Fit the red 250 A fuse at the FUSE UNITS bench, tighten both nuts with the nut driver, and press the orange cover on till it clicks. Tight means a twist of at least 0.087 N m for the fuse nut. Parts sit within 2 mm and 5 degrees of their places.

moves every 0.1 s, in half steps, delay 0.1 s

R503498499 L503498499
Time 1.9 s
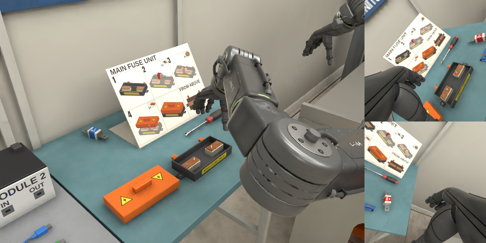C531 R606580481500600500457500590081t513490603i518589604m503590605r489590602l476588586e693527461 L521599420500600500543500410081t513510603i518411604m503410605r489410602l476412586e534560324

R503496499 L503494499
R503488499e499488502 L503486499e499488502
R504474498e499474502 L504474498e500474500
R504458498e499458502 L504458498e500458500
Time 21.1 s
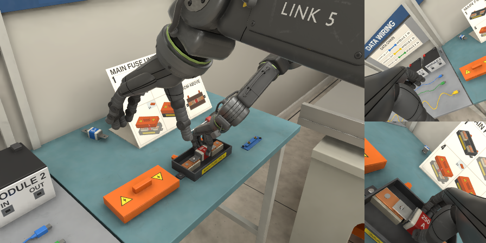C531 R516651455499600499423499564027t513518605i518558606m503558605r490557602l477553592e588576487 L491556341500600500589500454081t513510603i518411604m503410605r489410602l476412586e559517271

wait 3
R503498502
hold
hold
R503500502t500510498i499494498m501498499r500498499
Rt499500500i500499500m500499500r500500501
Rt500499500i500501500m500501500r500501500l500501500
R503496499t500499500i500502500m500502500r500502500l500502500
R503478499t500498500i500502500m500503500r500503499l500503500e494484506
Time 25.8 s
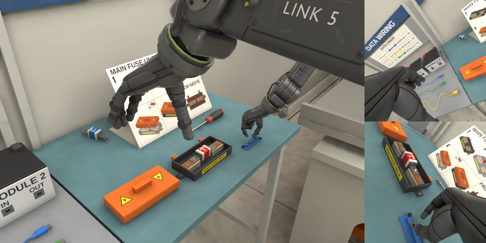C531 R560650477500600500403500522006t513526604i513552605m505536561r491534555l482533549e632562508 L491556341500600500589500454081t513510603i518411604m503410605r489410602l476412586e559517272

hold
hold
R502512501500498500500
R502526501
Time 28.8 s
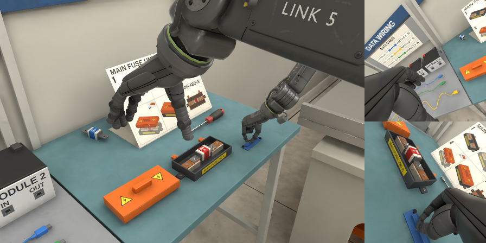C531 R560652477500600500403500522000t513530604i513548605m505537554r492535548l482535543e631563508 L491556341500600500589500454081t513510603i518411604m503410605r489410602l476412586e559517272

R439430477500530500500t502512496i502488496m500501499r500501499
R416434468500540500500e418502492
R401452463500548500500e390516480
R393474461500552500500e375528464
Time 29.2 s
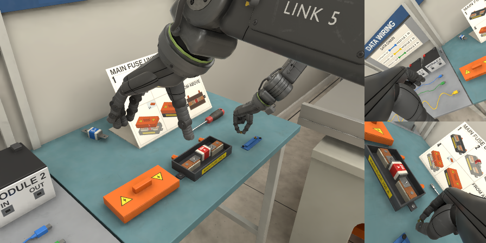C531 R547641472500600499410501543000t513530604i513548606m505538553r492535547l482535543e619563507 L491556341500600500589500454081t513510603i518411604m503410605r489410602l476412586e559517272

R391498460502552501500e372540448
R396518460502550501500e376548434
R417532466502542501500
R446540477502528501500
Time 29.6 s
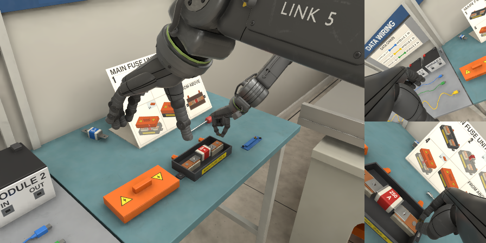C531 R528643466500600500426501567000t513530604i513548606m505538553r492536547l482535543e598570497 L491556341500600500589500454081t513510603i518411604m503410605r489410602l476412586e559517272

R476538490
hold
hold
R502502501
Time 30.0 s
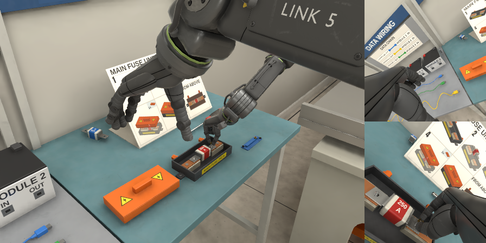C531 R525648464500600500430500572000t513530604i513548606m505538553r492536547l482535543e595574493 L491556341500600500589500454081t513510603i518411604m503410605r489410602l476412586e559517271

hold
hold
hold
hold
